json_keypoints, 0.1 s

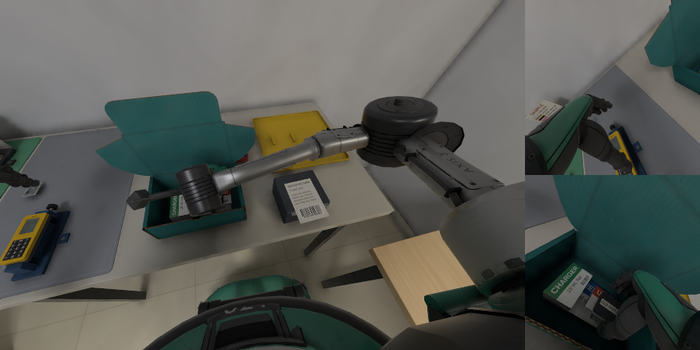R 389 81 48, 0 1 -100, 100 8 0, 70, tips 15 4 125, 21 89 126, 4 89 125, -12 90 122, -27 91 108. L 357 442 150, 0 0 -100, -100 0 0, 96, tips 15 12 123, 21 -106 124, 4 -106 125, -13 -107 122, -28 -104 102. Base. Head -9 47. Camera 136 -13 475, 57 -11 -81, -16 -99 2
{"right": {"points": [389.5, 80.1, 167.8, 344.7, 77.4, 47.8, 434.2, 84.5, 47.9], "thumb": [14.7, 4.2, 124.6], "index": [21.3, 89.1, 125.7], "middle": [4.0, 88.9, 125.3], "ring": [-12.2, 89.9, 121.8], "little": [-27.5, 91.4, 108.4]}, "left": {"points": [357.5, 441.8, 270.5, 299.4, 441.8, 150.5, 415.4, 441.7, 150.4], "thumb": [15.0, 12.0, 123.1], "index": [21.1, -105.6, 124.2], "middle": [4.0, -106.2, 125.3], "ring": [-12.6, -106.9, 121.5], "little": [-28.2, -104.4, 102.2]}, "base": [0.0, 0.0, 0.000], "head": [-0.159, 0.814]}

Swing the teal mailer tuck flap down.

{"right": {"points": [389.6, 80.2, 170.0, 344.7, 77.5, 50.0, 434.4, 84.6, 50.0], "thumb": [14.7, 4.3, 124.6], "index": [21.2, 89.4, 125.7], "ring": [-12.1, 90.1, 121.8], "little": [-27.3, 91.4, 108.5]}, "base": [-0.1, 0.0, 0.000]}
